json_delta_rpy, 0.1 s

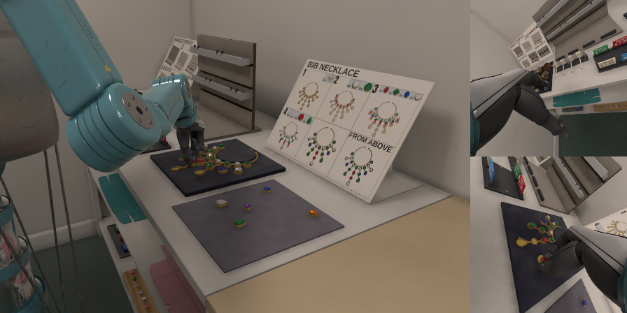R 373 -289 55, 0 -1 -100, 98 18 0, 3, tips 15 34 124, 16 60 125, 7 44 66. L 372 283 238, 0 0 -100, -100 0 0, 96, tips 15 12 123, 21 -106 124, 4 -106 125. Base. Camera -297 -807 418, 80 47 -39, 51 -86 0

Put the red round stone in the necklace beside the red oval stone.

{"right": {"position": {"x": 11.8, "y": 12.5, "z": -3.4}, "grip": 0.00}}
